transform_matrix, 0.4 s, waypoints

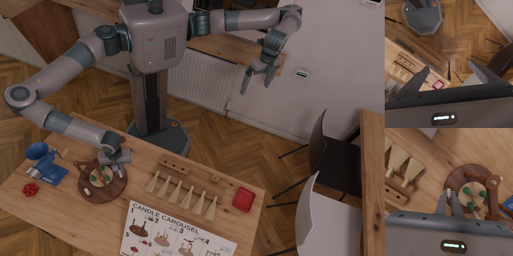R 515 -367 107, 0 0 -100, -31 -95 0, 13. L 500 317 405, 0 0 -100, 0 100 0, 128. Base. Camera 1081 -379 1185, -50 33 -80, 44 89 10
right matrix: 0.950 -0.313 -0.001 0.515 -0.313 -0.950 -0.002 -0.367 0.000 0.002 -1.000 0.107; gripper: 0.013
left matrix: -1.000 0.000 -0.003 0.500 0.000 1.000 -0.001 0.317 0.003 -0.001 -1.000 0.405; gripper: 0.128
base: 0.000 0.000 0.000

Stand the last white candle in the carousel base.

right matrix: 0.950 -0.313 -0.001 0.515 -0.313 -0.950 -0.002 -0.366 0.000 0.002 -1.000 0.098; gripper: 0.009
left matrix: -1.000 0.000 -0.002 0.500 0.000 1.000 -0.002 0.317 0.002 -0.002 -1.000 0.405
